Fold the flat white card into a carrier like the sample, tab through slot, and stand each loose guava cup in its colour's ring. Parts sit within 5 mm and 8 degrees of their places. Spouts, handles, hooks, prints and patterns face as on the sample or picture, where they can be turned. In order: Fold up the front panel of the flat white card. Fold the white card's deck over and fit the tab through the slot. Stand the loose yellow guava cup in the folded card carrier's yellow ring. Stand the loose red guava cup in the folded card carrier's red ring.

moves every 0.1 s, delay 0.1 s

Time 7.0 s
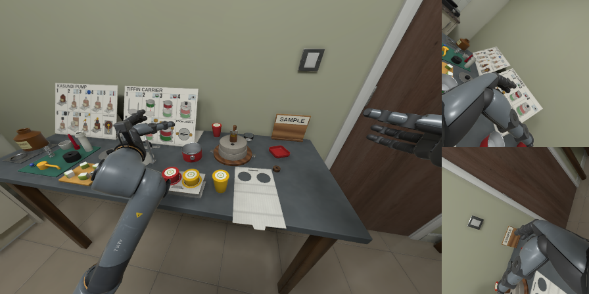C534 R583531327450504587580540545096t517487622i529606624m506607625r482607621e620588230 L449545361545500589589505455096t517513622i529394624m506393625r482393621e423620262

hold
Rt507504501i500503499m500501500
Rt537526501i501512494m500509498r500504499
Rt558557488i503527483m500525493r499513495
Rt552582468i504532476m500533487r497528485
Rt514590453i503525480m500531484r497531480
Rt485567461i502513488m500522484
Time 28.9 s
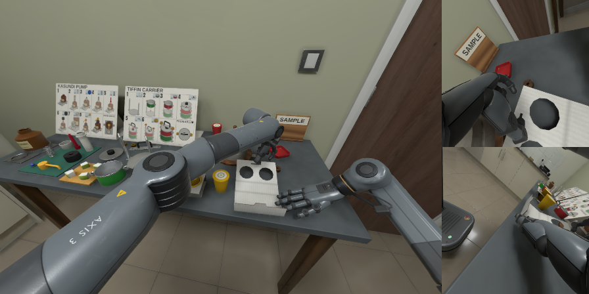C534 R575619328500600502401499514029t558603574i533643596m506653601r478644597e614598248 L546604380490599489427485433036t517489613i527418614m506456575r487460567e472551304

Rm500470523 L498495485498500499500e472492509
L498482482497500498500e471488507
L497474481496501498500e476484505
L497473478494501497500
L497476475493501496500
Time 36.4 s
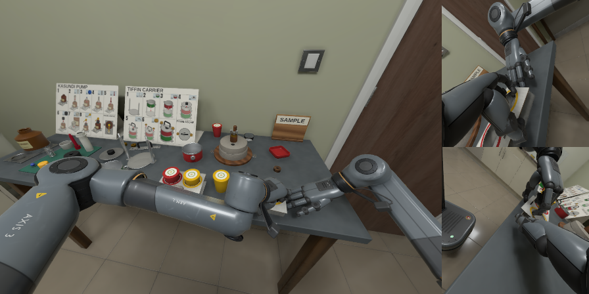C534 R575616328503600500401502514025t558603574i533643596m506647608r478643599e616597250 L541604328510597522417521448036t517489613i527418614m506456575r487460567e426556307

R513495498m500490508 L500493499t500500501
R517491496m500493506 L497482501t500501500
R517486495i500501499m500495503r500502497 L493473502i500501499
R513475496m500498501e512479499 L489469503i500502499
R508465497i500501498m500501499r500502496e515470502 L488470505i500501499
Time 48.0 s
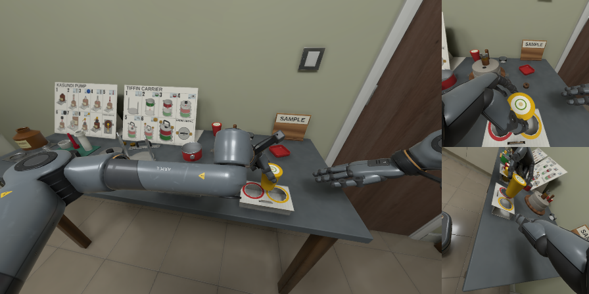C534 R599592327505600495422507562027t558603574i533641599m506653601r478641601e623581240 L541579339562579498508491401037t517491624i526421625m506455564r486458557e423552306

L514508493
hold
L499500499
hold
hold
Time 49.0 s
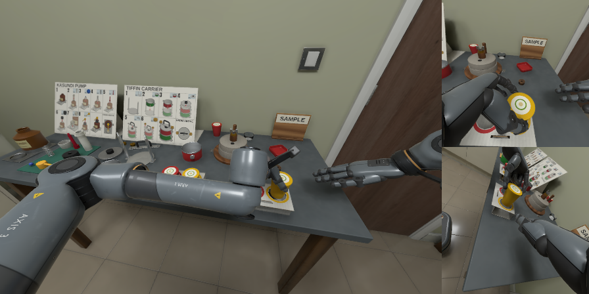C534 R600592327505600495422507562027t558603574i533641599m506653601r478641601e623581240 L545586337565576500511491401037t517491624i526421625m506455564r486458557e427556306

L500520499
L500518500e499508499
L499515500e499505499
L499510500
hold
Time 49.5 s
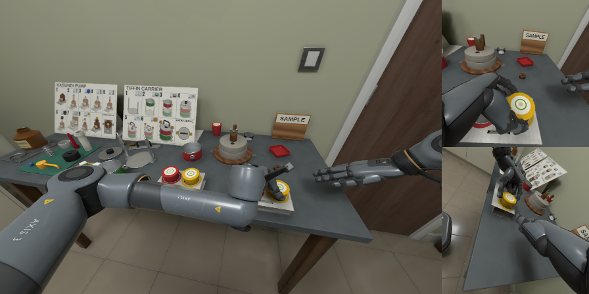C534 R600592327505600495422507562027t558603574i533641599m506653601r478642601e623581240 L545596337565576500511491401037t517491624i526421625m506455564r486458557e427562306

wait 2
L500500500
hold
Lt501494500i500506500
L500501500t499500500i500500501
Lt500501500i500499500
L500500500t500502500i500499500
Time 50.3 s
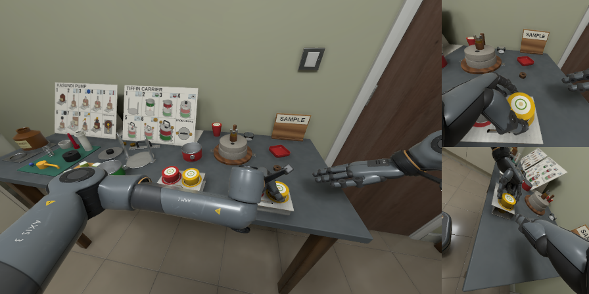C534 R600592327505600495422507562027t558603574i533641599m506653601r478642601e623581240 L545597337565576500511491401038t517492624i527420625m506455564r486458557e427563306

L500498500t500502500i500498499
L500496500t500503500i500497500
L499493500t500508500i501490500m500501504r500501504
L498488500t500508500i501490500m500501507r500501505
L498482500i501492500m500502508r500501505
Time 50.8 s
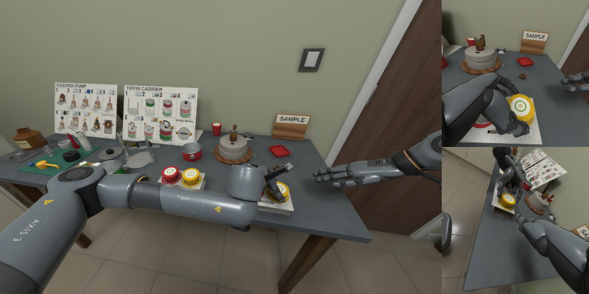C534 R600592327505600495422507562027t558603574i533641599m506653601r478642600e623581240 L545594337565576500511491401050t516500624i527411625m506456567r487459560e426562306

L497475500t500501500m500500506r500501505
L493470504500498500500t500498500m500500504r500501505e495483500
L488467510500496500500m500499503e494479500
Re500502500 L482470517500494499500e490482498
L476475524500491499500r500500501
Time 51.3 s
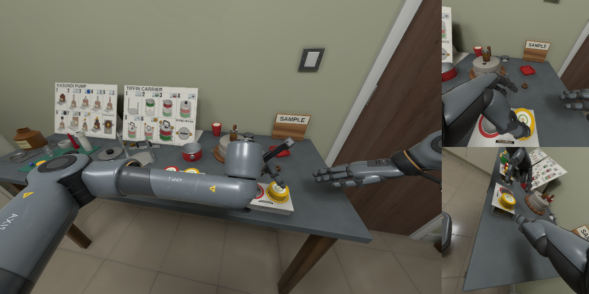C534 R600592327505600495422507562027t558603574i533641599m506653601r478642600e623581240 L541579341565576503515491402051t516500624i528408625m506456574r487460566e424554306

L471482530500489500500
L468492533500488500500
L467498534500487500500
Rr500500499 L466500535500487499500e488497494
L466500535500487499500
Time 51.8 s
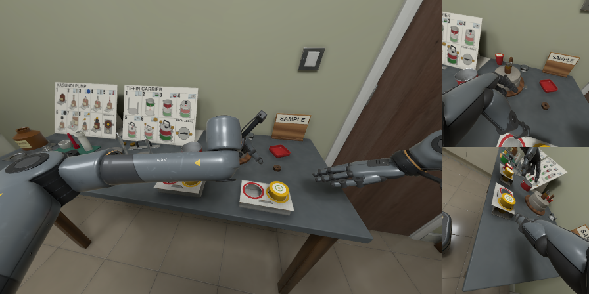C534 R600591327505600495422507562027t558603574i533641599m506653601r478641601e623581240 L522573360564575519539490408051t516500624i528408625m506456575r487460566e415550303

Rr500500499 L466499535501487500500
Rr500504495 L466499534501487500500
L466500534500486500500
L467500535500486500500e496498499
L467500535501487499500e498497499
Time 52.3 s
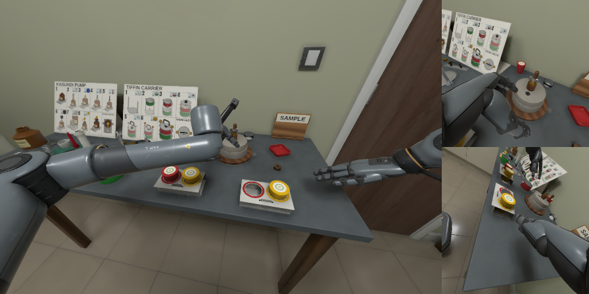C534 R600591327505600495422507562027t558603574i533641599m506653601r479640602e623581240 L505572378558575533558490419051t516500624i528408625m506456575r487460566e412550301

L466500535501487499500
L466501534500487500500
L475500526500490500500
Ri500501498 L489500512501495500500
hold
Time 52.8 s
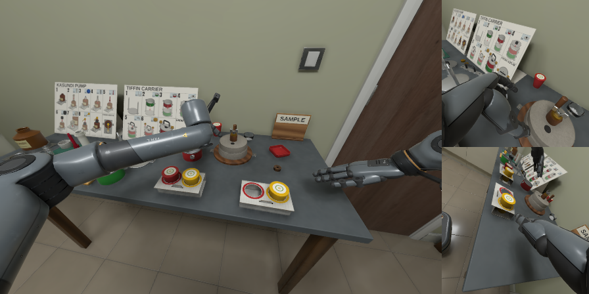C534 R600592326505600495422507562027t558603574i533641599m506653601r479641601e623581240 L489573395550574545574490434051t516500624i528408625m506456575r487460566e413551301

Ri500502497
Ri500503497
hold
B501500500
Ri500502497 B509500500
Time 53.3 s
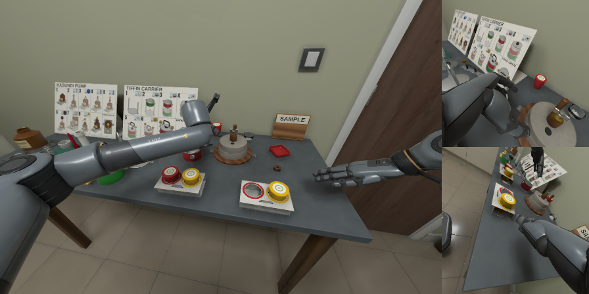C534 R600592327505600495422507562028t558603574i533643597m506653601r479641601e623581240 L489573395550574545574490434051t516500624i528408625m506456575r487460566e413551301

Ri500501498 B524500500
Ri500500499 B539500500
Ri500499501 B547500500
B549500500
B545500500
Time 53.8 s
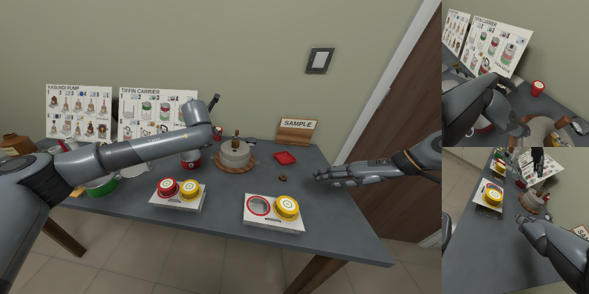C534 R600592326505600495422507562028t558603574i533643596m506653601r479641601e623581236 L489574395550574545574490434051t516500624i528408625m506456575r487460566e413551298

B534500500
B518500500
hold
hold
hold
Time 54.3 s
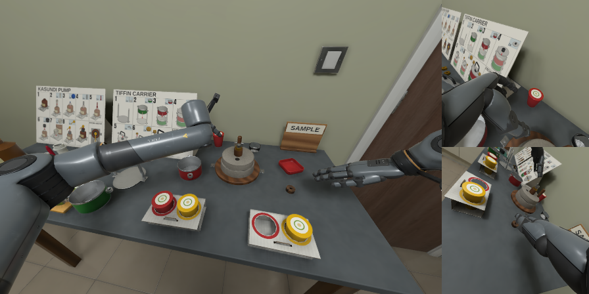C534 R600592327505600495422507562028t558603574i533643596m506653601r479641601e623581240 L489573395550574545574490434051t516500624i528408625m506456575r487460566e413551302

hold
hold
hold
hold
hold
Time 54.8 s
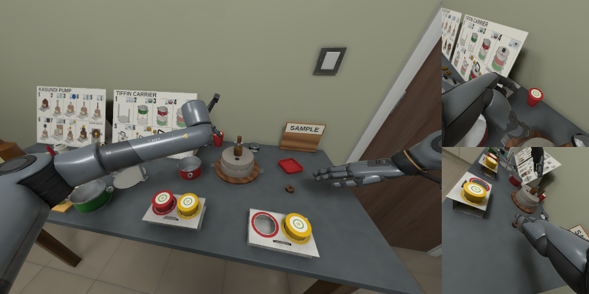C534 R600592327505600495422507562028t558603574i533643596m506653601r479641601e623581240 L489573395550574545574490434051t516500624i528408625m506456575r487460566e413551301

hold
L500502503
L502507516501499499500
L504513529502498498500
L505517536502498498500
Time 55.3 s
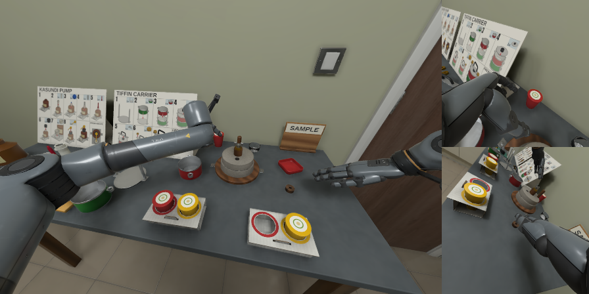C534 R600592327505600495422507562028t558603574i533643596m506653601r479641601e623581240 L489575400550573547575490435051t516500624i528408625m506456575r487460566e415552303

L505518538502498498500
L505517536502498497500e529507509
L505515533502498497500e530503508
L504511528502498499500
L503510523
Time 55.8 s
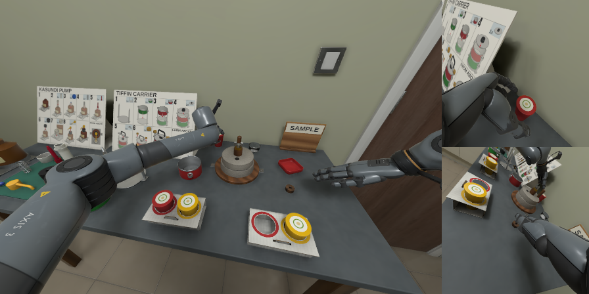C534 R600592327505600495422507562028t558603574i533643596m506653601r479641601e623581240 L492584420552569550577488437051t516500624i528408625m506456575r487460566e430556307

L503508521
L502507518
L501505510
hold
hold
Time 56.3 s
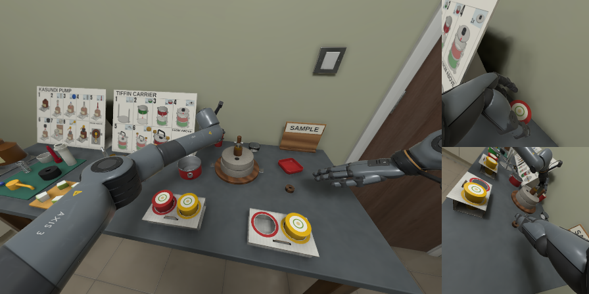C534 R599592327505600495422507562028t558603574i533643596m506653601r478641601e623581240 L493588428551569551577489437051t516500624i528408625m506456575r487460566e443558308

hold
hold
hold
L502510502i500501500
L502520503t501495500i500505500m500500499r500500499
L502521503t500499500i500502500m500500501r500500501
